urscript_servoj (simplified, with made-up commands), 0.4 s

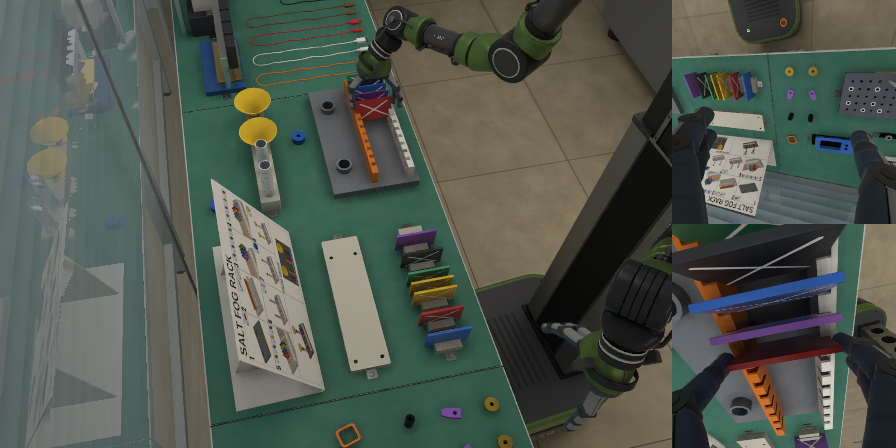R joints 64 10 68 -139 65 -61, 345 -574 92, 2 20 -98, -98 20 2, 101, tips 0 -57 146, 12 54 147, -12 69 147. L joints 24 -8 139 -16 -107 -132, 366 338 372, 11 -26 -96, 24 94 -23, 126, tips 0 75 145, 12 -74 147, -12 -74 147. Torso joints 842. Base. Camera 807 560 1299, -17 -54 -83, -95 30 0
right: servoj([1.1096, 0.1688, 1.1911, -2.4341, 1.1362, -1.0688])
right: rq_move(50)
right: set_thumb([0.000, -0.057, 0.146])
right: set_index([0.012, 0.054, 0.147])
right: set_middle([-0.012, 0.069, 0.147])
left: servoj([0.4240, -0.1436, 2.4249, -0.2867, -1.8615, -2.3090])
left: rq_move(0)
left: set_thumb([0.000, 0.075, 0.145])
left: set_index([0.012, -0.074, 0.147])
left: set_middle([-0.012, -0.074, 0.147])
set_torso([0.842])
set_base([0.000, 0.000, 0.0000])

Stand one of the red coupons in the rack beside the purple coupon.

right: servoj([1.1097, 0.1684, 1.1924, -2.4341, 1.1368, -1.0685])
right: rq_move(6)
right: set_thumb([0.000, -0.070, 0.145])
right: set_index([0.012, 0.069, 0.146])
